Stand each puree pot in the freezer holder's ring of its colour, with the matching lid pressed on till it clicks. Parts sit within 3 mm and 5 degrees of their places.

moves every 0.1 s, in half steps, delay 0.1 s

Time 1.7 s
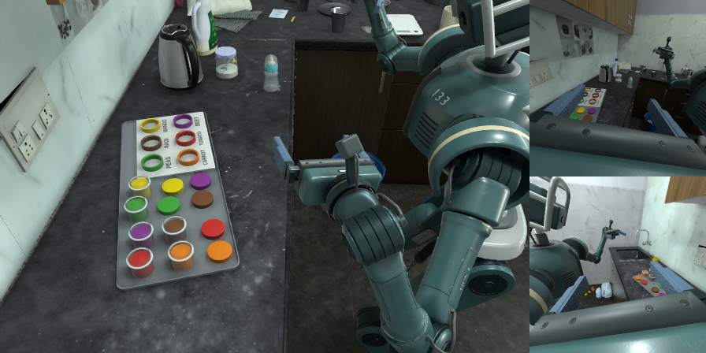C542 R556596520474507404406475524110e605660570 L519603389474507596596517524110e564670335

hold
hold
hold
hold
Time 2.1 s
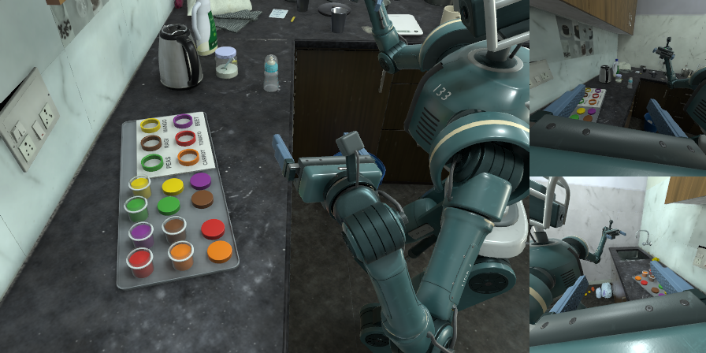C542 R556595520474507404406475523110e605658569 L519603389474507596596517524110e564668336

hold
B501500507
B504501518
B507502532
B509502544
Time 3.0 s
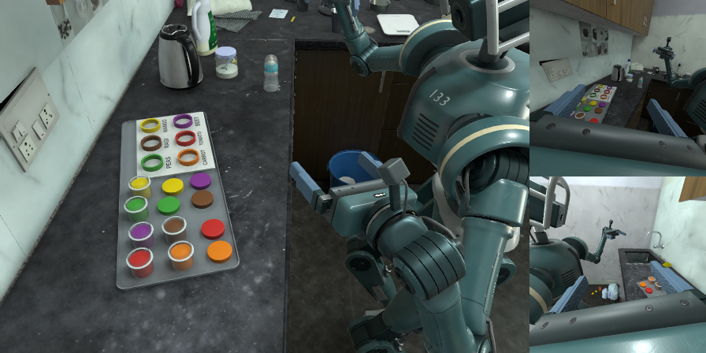C542 R539595507491507401404474506110e578658564 L525603371457507590590517541110e579668327

B516504577
B515504576
B515504573
B514504568
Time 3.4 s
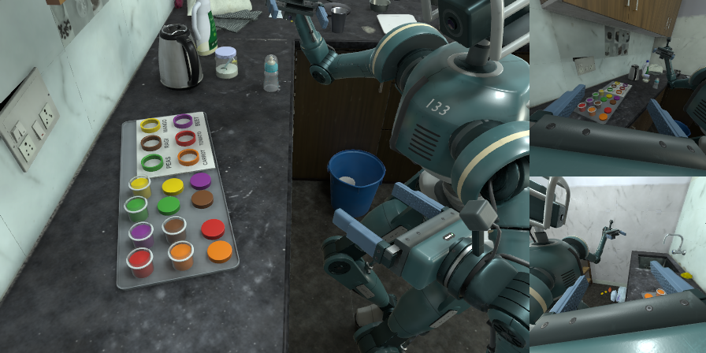C542 R519595486514507401405475484110e544658550 L537603351438507578578517560110e599668320

B513503561
B511502552
B508502541
B506502529
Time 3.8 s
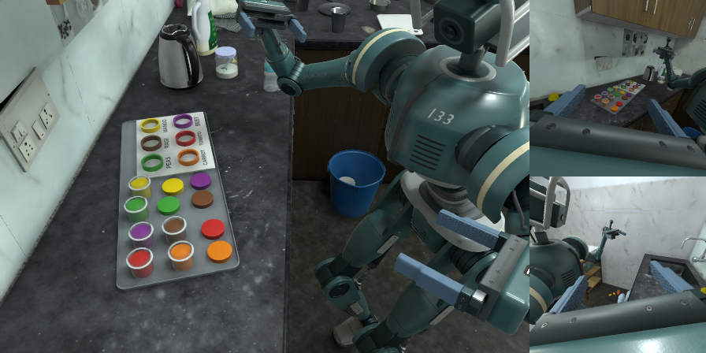C542 R507595465532507406409475467110e520658534 L550603336425507565565517574110e616668318

B503501516
hold
hold
hold
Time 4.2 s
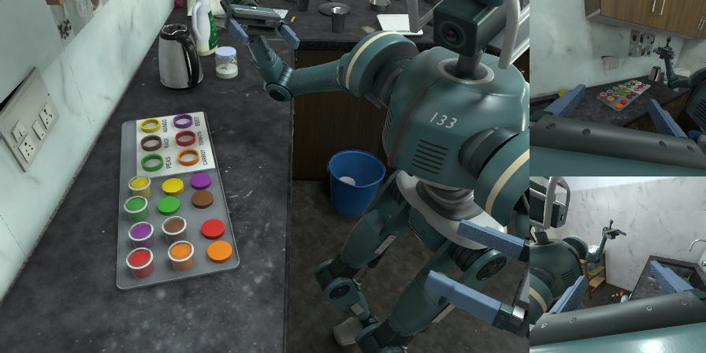C542 R504595459538507408411475462110e513658528 L555603332421507561561517577110e622668318

hold
hold
R495502498501500497500
R483508489504504494500e495502493
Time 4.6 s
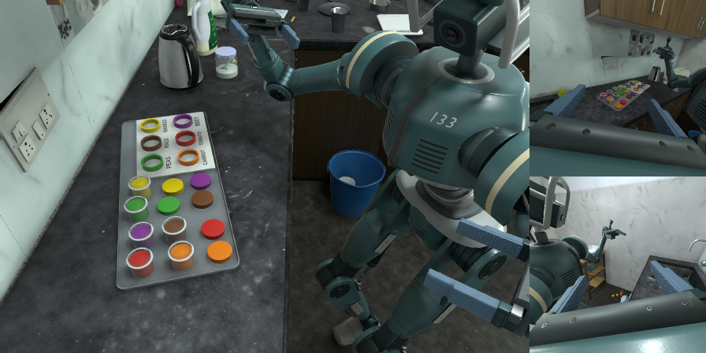C542 R505595459538507408411475462110e514658528 L554603333421507561561517577110e622668318

R465516477506508489500e492504484
R446526465512512482500e486506475
R430538452517516476500e481506469
R418550440523520472500e478506461
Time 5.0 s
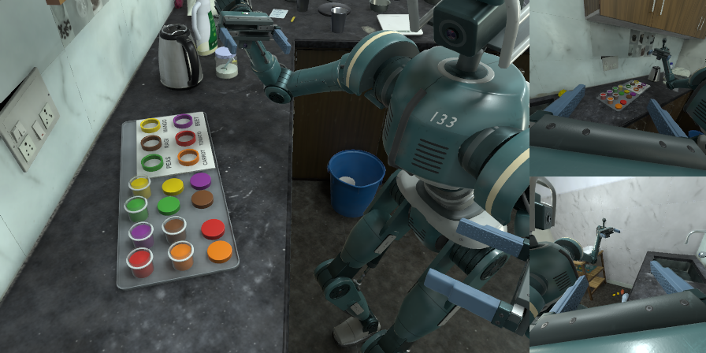C542 R497598455533509406408484465110e512659525 L555603333421507561561517577110e622668318

R409564426528522468500e476504454
R404578413534526465500e473502446
R406594403539528463500e470498441
R411604399544532465500e471494436
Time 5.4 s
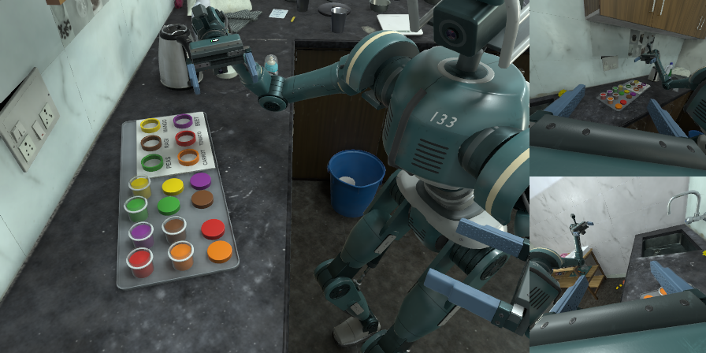C542 R478612439522522405403512480110e506660515 L554603333421507561561517577110e622668318

R418612399550534470500e472490434
R425614402553536475500e471484432
R434612412555538483500e475480430
R441606426557540491500e478476431
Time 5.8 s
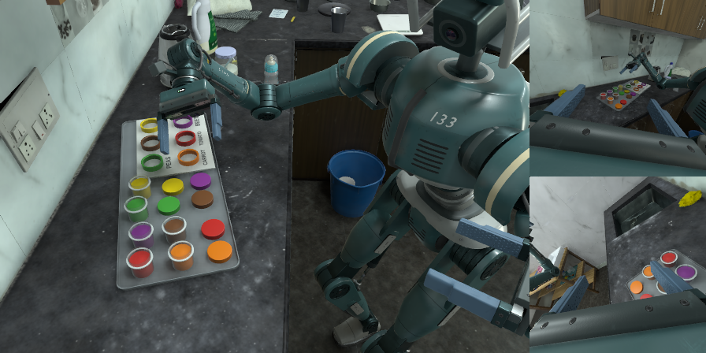C542 R461635418508550414407536512110e500658501 L554603333421507561561517577110e622668318

R449594441553540499500e482474436
R452580454549538505500e486474441
R455562466542534509500
R459546477537530513500
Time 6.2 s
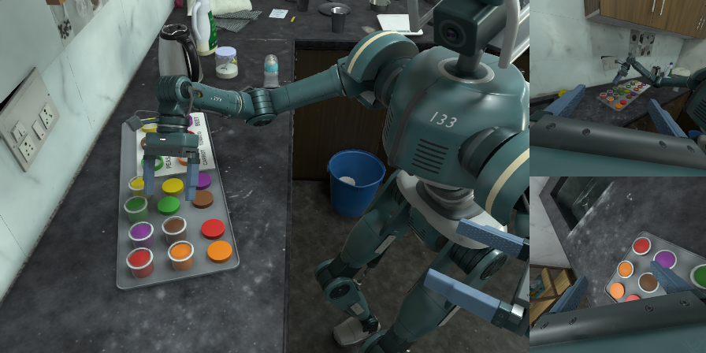C542 R449655404489579440417526550110e496652486 L554603333421507561561517577110e622668318

R466532485532526515500
R473520491523522515500
R481512496515516511500
R489504498509508507500
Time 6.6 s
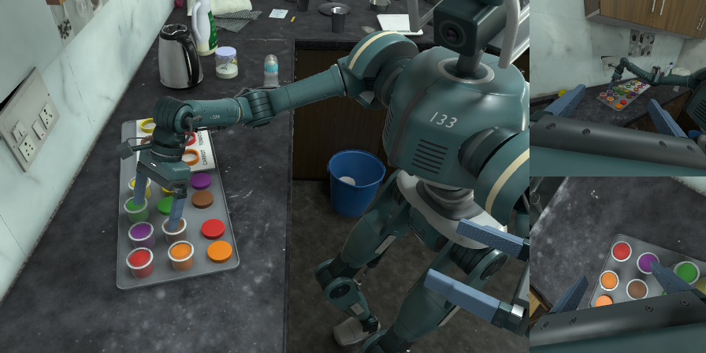C542 R441662401471588463428505569110e494647478 L554603333421507561561517577110e622668318

R496502500
hold
hold
hold
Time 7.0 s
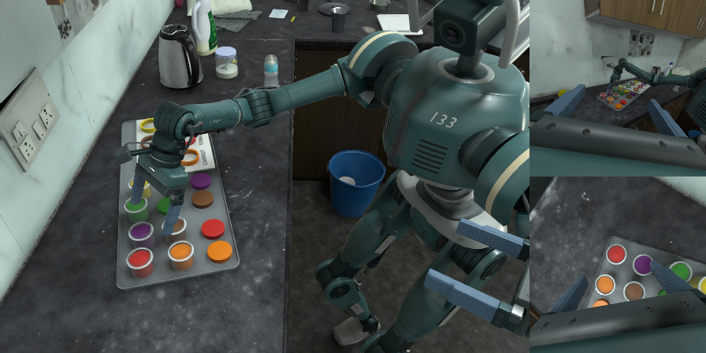C542 R439663400467589468430500572110e494646476 L554603333421507561561517577110e622668318

R495514491500500500460
R487532484499500503460
R482550477499500503461
R479558474
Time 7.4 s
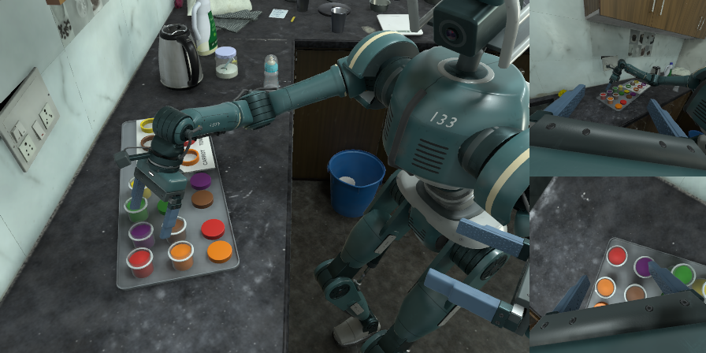C542 R438666399466588468430500572099e494647475 L555603333421507561561517577110e622668318

R481552478
R485538484499498503500
R493520492
hold
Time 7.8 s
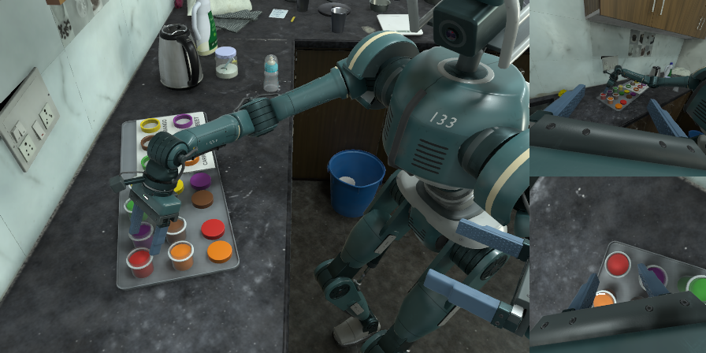C542 R434677394466588467430499571069e496649471 L554603333421507561561517577110e622668318

hold
R496512495
R490526491
R487536488502500499500
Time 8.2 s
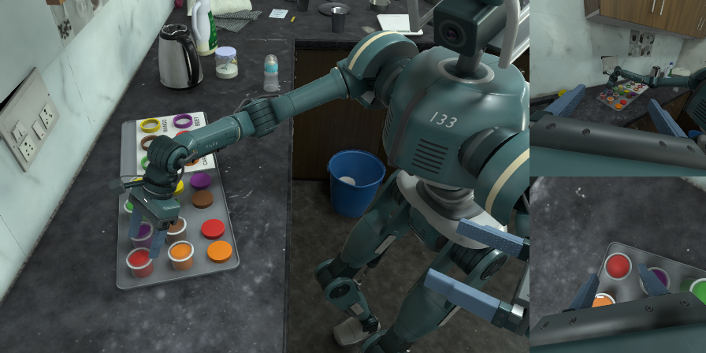C542 R433678393465588467430499571069e496650470 L555603333421507561561517577110e622668318

R486536486
R489530489
R495522491
R497512497
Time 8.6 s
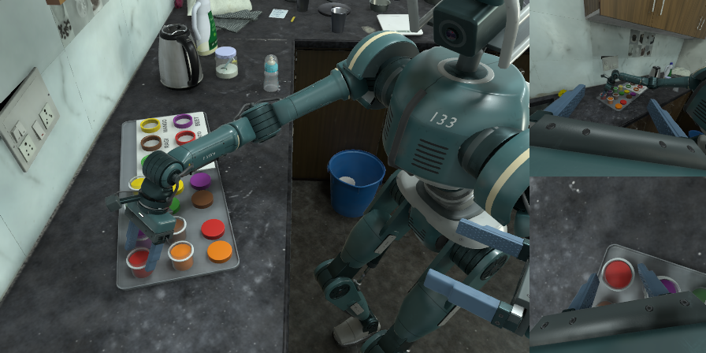C542 R431686391466588468430499571069e497650466 L554603333421507561561517577110e622668318

hold
hold
R500500500500500500497
R500500500499500498496
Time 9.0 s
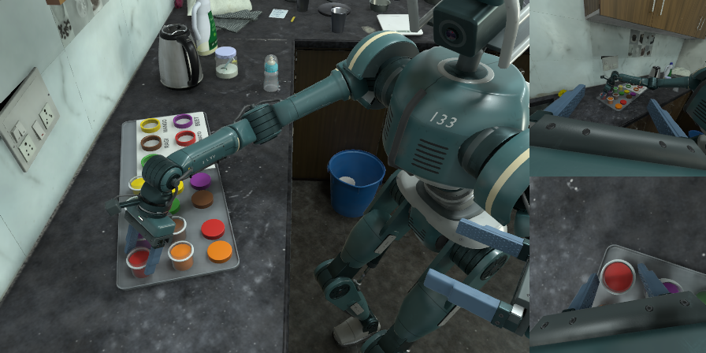C542 R430687390465588468430499571069e497650465 L554603333421507561561517577110e622668318

R500500500499500498497
R500498500500500500500
R500500500501500502497
R500500500
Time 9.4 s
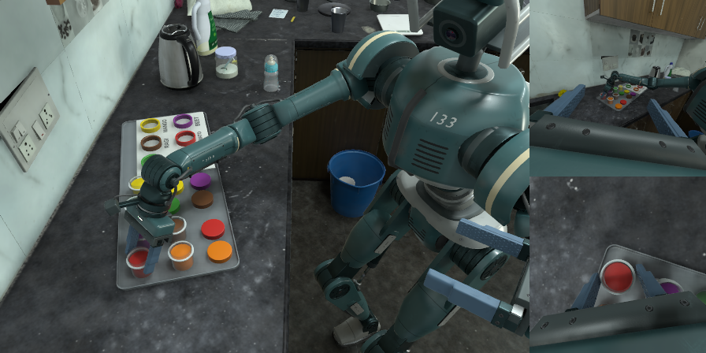C542 R430687390466588467430499571063e497650465 L554603333421507561561517577110e622668318

R500500500500500500497
hold
R500500500500500500497
hold
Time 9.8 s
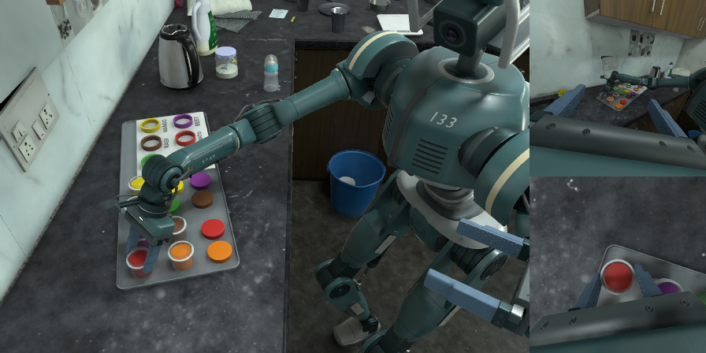C542 R430687390466588468430499571057e497650465 L554603333421507561561517577110e622668318

R500500500500500500497
hold
R500496500
R500476500500504500496
R499450503500508500508
R500424517500512500500
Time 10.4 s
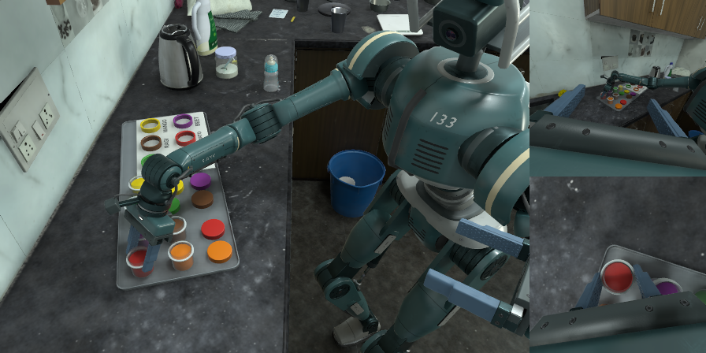C542 R430685390465588468430499572054e497649465 L554603333421507561561517577110e622668318

R502412538500514500500e487480527
R505428569500514500500e487496554
R509456595500514500500e490514579
R511484612499516498500
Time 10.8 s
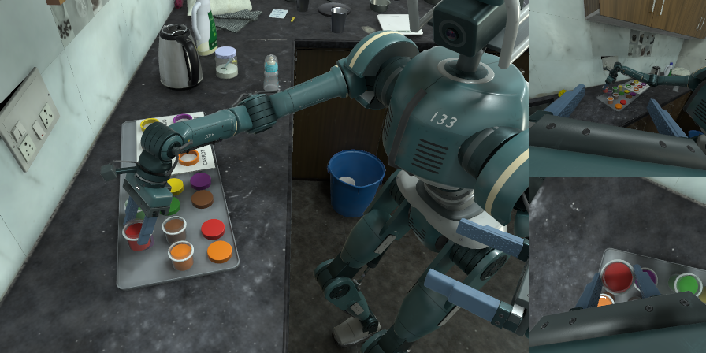C542 R431669398462588471438499578054e494646472 L555603332421507561561517577110e622668318

R513498615499518498500
R513504615502518499500
R513508617502518499500
R513508617500518500500
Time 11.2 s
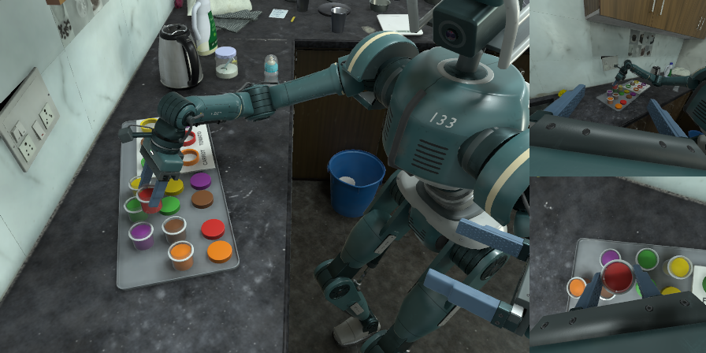C542 R434667423459588476448499585054e495651492 L554603333421507561561517577110e622668318

R513508617500518500500
R513508617502518499500
R513506615502518499500e538502586
R513504615500518500500
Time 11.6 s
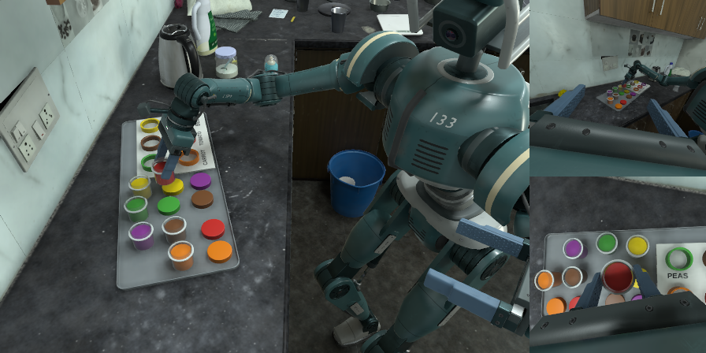C542 R437669448456588482460499592054e502653513 L554603333421507561561517577110e622668318

R513506615500518500500
R513504615500518500500
R513504615500518500500
R513506617500516500500
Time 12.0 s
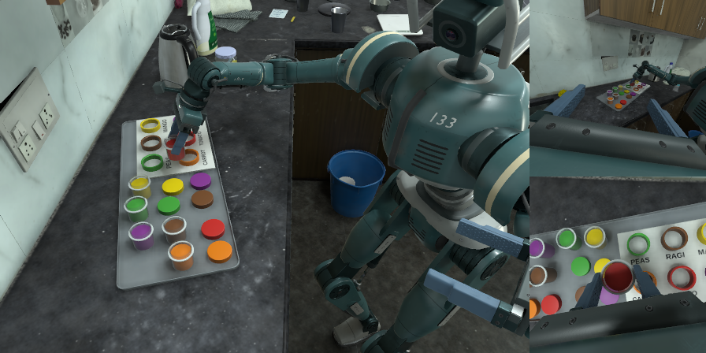C542 R440670473454588487473499596054e512650532 L554603333421507561561517577110e622668318

R513506615500516500500
R513508611502514499500
R512514603502514499500
R509522572500512500500
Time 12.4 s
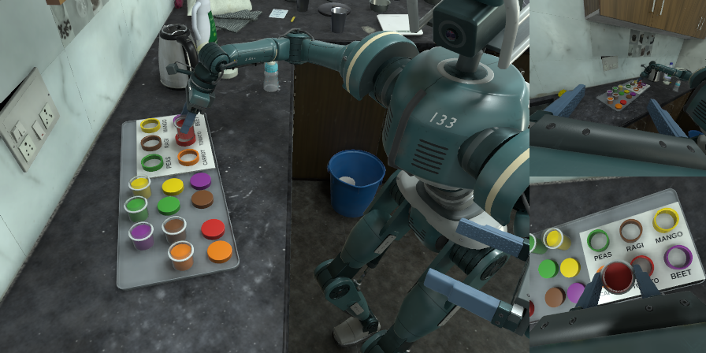C542 R443672498453588493484499599054e526637549 L554603333421507561561517577110e622668318

R505526541500510500500
R500518517
R500506506
hold
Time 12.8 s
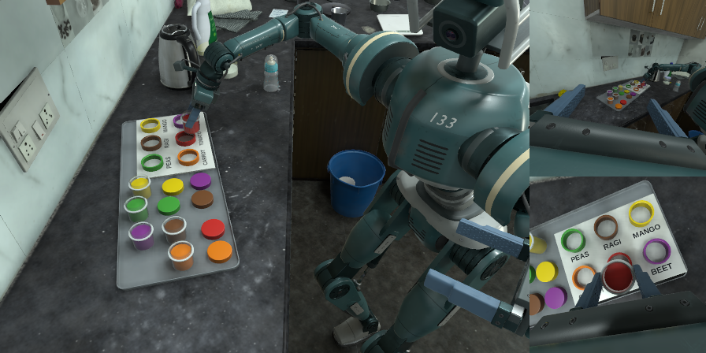C542 R444677508453588496491500600054e531622553 L554603333421507561561517577110e622668318

R500500500
hold
hold
R485506499500502500500
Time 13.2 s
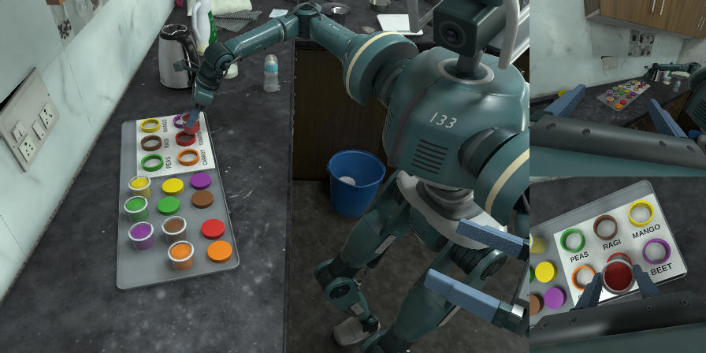C542 R444677508453588496491500600054e531622553 L554603333421507561561517577110e622668318

R472514500
R471524498
R480524499
R491526499
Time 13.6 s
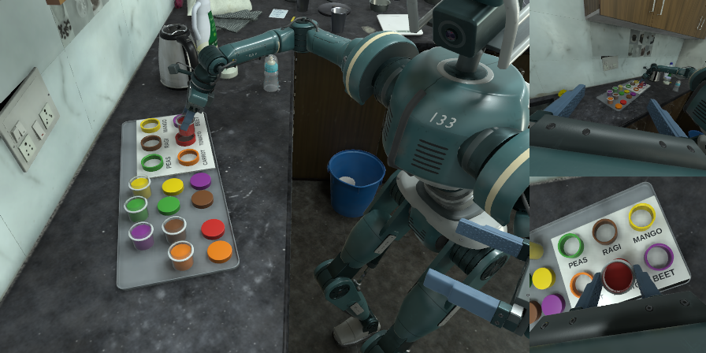C542 R439680508453588496492500600054e528634551 L554603333421507561561517577110e622668318

R498526501
R500524500
R500520500
R500512500
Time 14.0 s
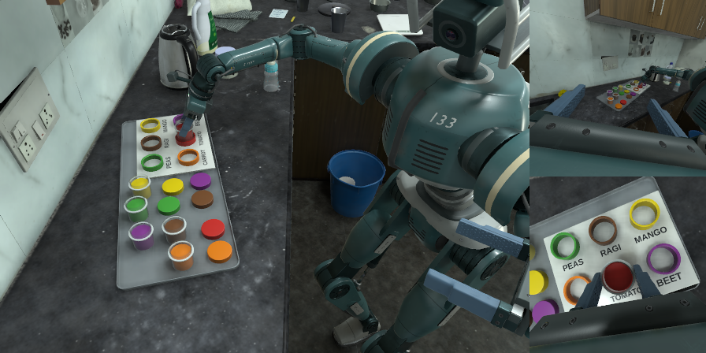C542 R438685508453588497492499600054e528637550 L554603333421507561561517577110e622668318

hold
hold
R500504500500500500510
hold
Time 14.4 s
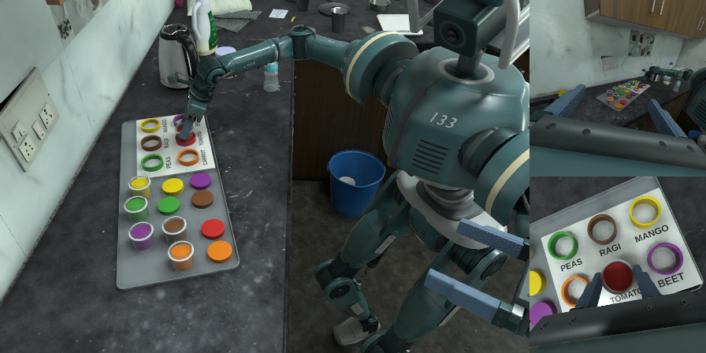C542 R438686508453588496492500600054e528637550 L555603333421507561561517577110e622668318

hold
hold
R502494499
R511476500
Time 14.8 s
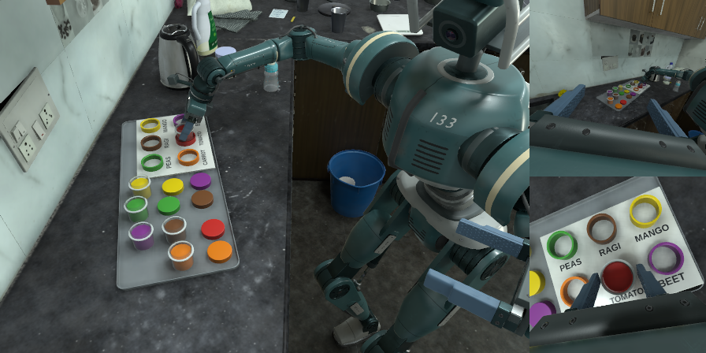C542 R438687508453588496492500600064e528638550 L554603333421507561561517577110e622668318

R520456496500498500500
R520442475
R514440447
R493462421500498500500
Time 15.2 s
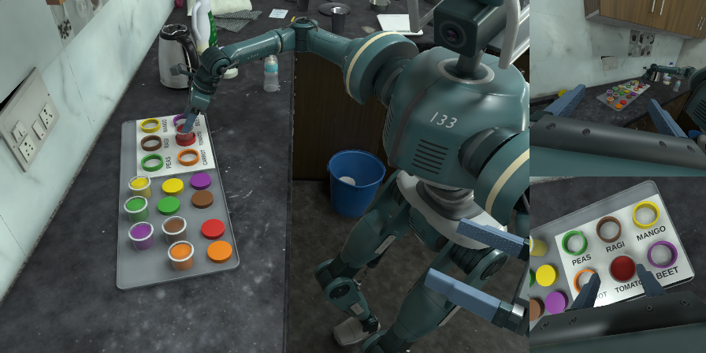C542 R442677505452588496491500600064e529632552 L555603333421507561561517577110e622668318

R470492402
R458510392500498500500
R456512393498496501500
R457514395
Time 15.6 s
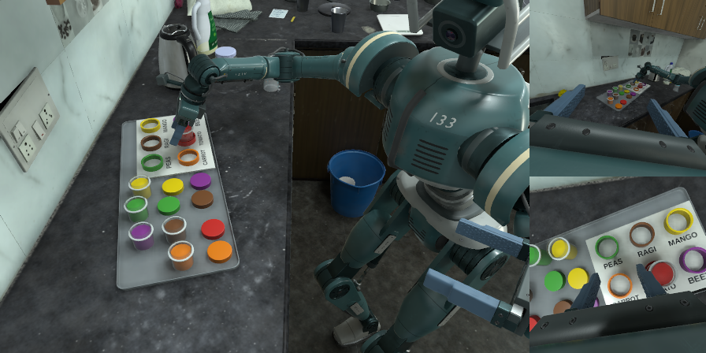C542 R435675484452588495489500599064e516649537 L554603333421507561561517577110e622668318

R457516396501498502500
R458516398501498502500
R461514406
R468510424498498501500
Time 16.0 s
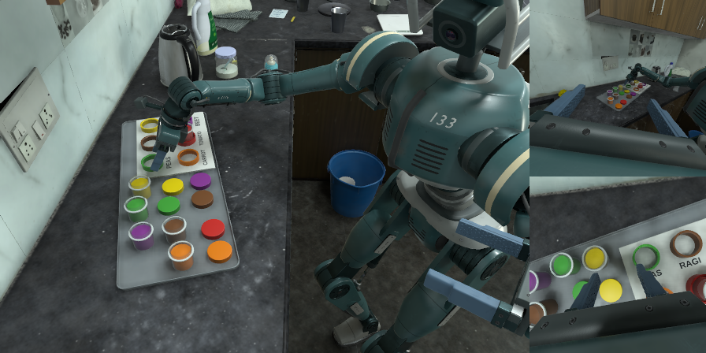C542 R426677461452587494488500599064e504655517 L554603333421507561561517577110e622668318

R480508448
R490504474501498502500
hold
hold
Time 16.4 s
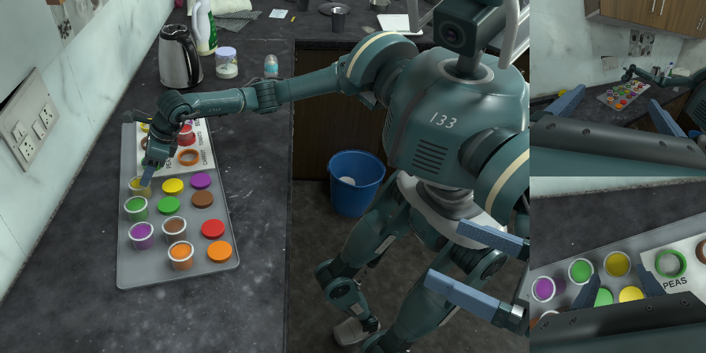C542 R422679452451587494487499599064e500656505 L554603333421507561561517577110e622668318

hold
hold
hold
R491512499
R482524498
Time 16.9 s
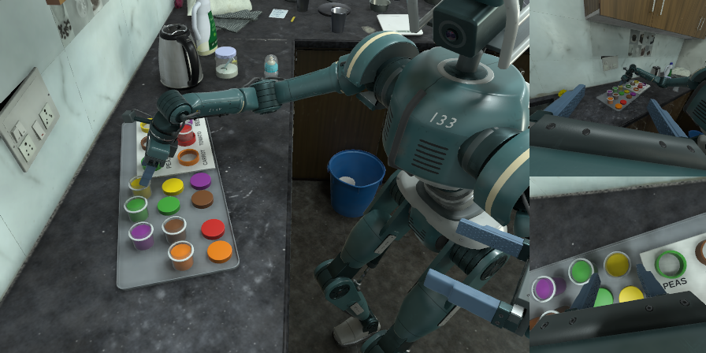C542 R422679452451587494486500599064e500656505 L554603333421507561561517577110e622668318

R477532496
R480534497498500501500
R484530498
R489522498
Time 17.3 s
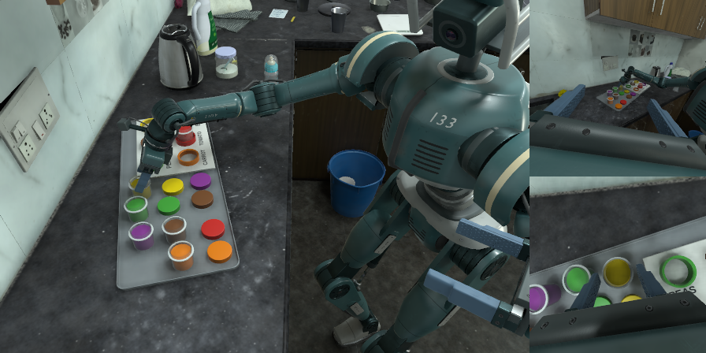C542 R418685451451587493486500599064e500657503 L554603333421507561561517577110e622668318

R495510498
hold
R500500500
hold
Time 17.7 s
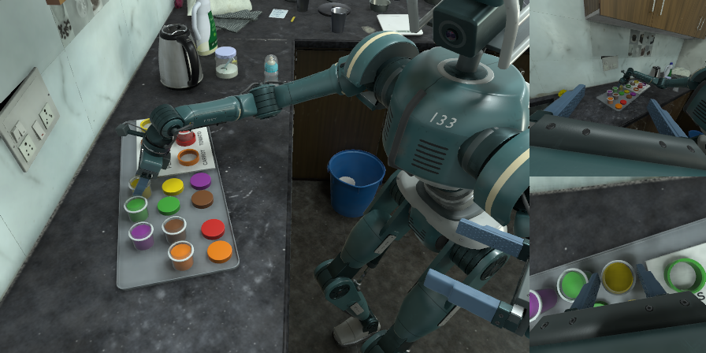C542 R416687451451587493486500599064e500657502 L554603333421507561561517577110e622668318

R501500502500500500497
R500500500500500500496
R500500500
R500500500500500500497
hold
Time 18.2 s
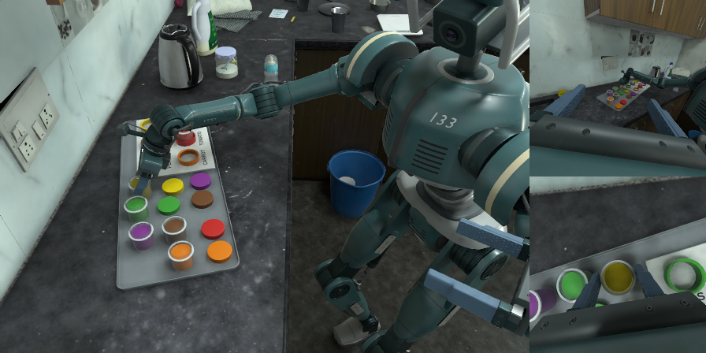C542 R416687451451587493486500599057e500657502 L554603333421507561561517577110e622668318

R500500500500500500497
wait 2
R500496500
R500478504
R499456513
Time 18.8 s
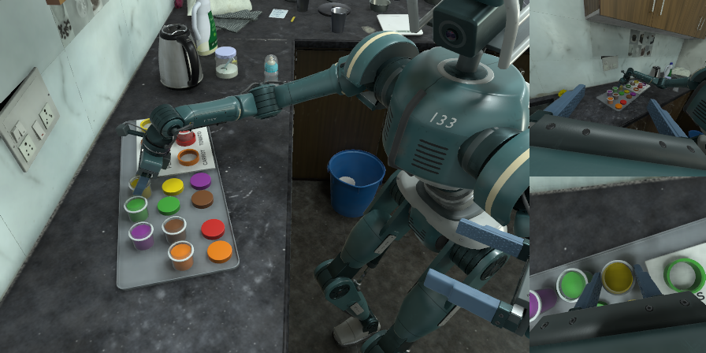C542 R416687451451587493486500599056e500657502 L554603333421507561561517577110e622668318

R497448546
R497454581
R495468603500502500500e517490560
R495482609
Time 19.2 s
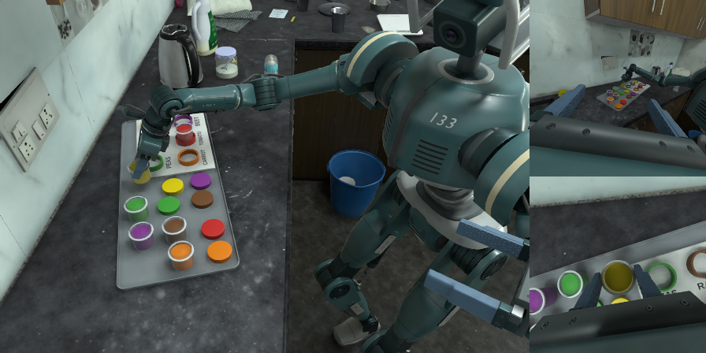C542 R416678461451587493486500599056e500653508 L554603333421507561561517577110e622668318

R495490609
R494490612498502501500
R495490614
R495490614
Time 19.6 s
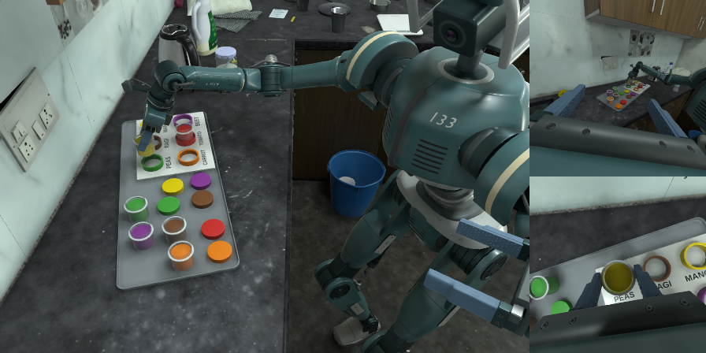C542 R415675484451587493488501599056e505651522 L554603333421507561561517577110e622668318

R496492611
R496492611500502500500
R495496609
R496502600
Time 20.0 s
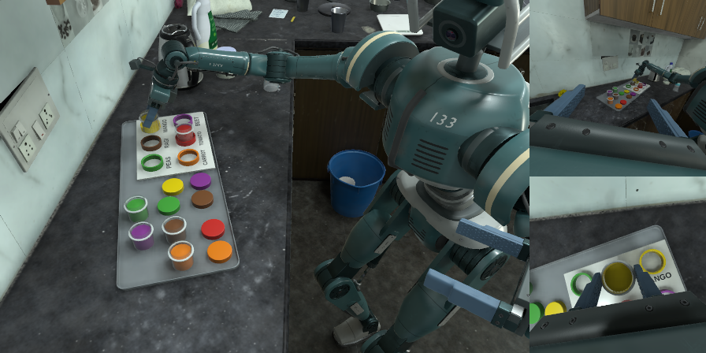C542 R414674509451587493489501599056e511646532 L554603333421507561561517577110e622668318

R498516572
R498524539
R499518515
R500506504500502500500
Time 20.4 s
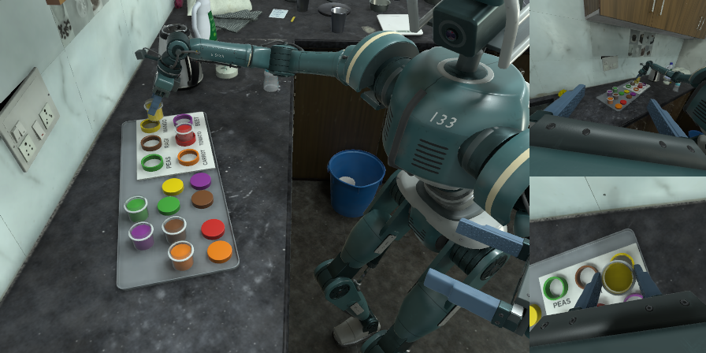C542 R413676525451587494489501599056e514644536 L554603333421507561561517577110e622668318

hold
hold
R484506498
R470512495
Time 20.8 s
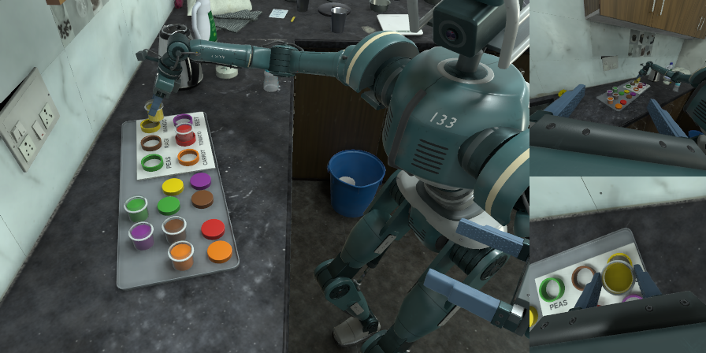C542 R413677526451587494490501599056e514645536 L554603333421507561561517577110e622668318

R470518495
R481520496503500501500
R491522499
R498524501
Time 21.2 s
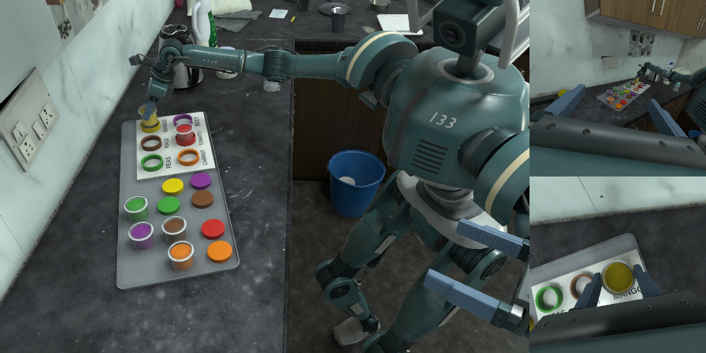C542 R408681525451587494490500599056e509646531 L554603333421507561561517577110e622668318

R500524500
R500522500
R500512500
R502504499
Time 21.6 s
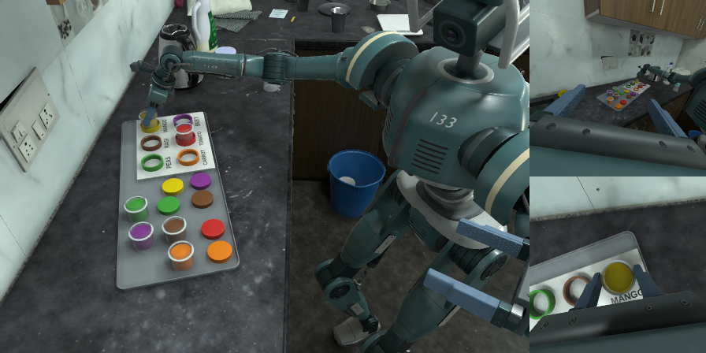C542 R407686525450587495490500599056e509647530 L554603333421507561561517577110e622668318

hold
hold
R500504500499500498513
hold
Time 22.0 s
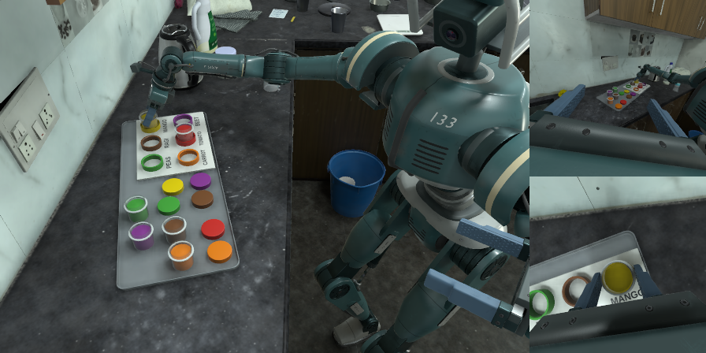C542 R407686525450587495490500599056e509647530 L555603333421507561561517577110e622668318

hold
hold
R502496499
R511480500500498500500
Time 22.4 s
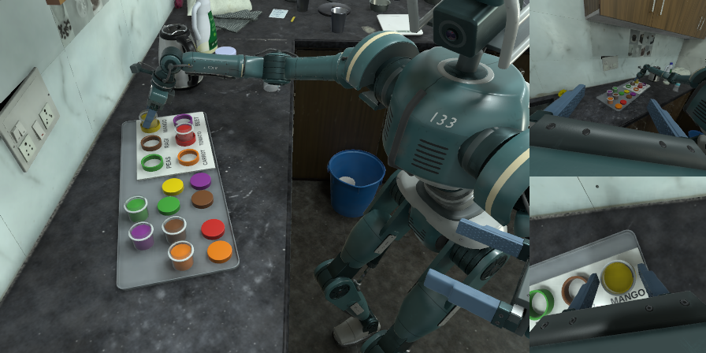C542 R407686525451587495490500599069e509647530 L554603333421507561561517577110e622668318

R523462498500496500500
R536448477500496500500
R546448448500496500500e525494531
R547464422500494500500e518502519
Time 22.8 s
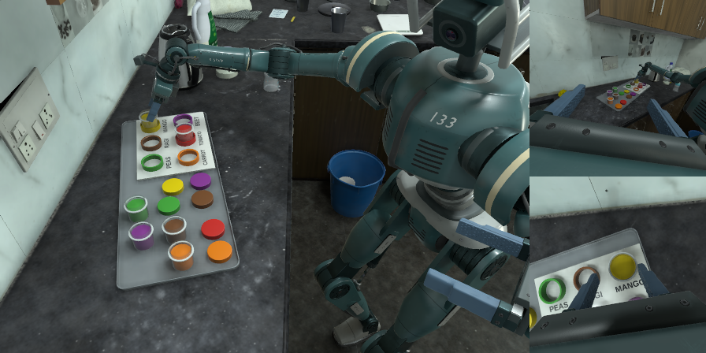C542 R413678521451587494487500599069e513646535 L554603333421507561561517577110e622668318

R541480407500494500500
R538492399499494498500
R537498396501494497500
R535502396501494497500
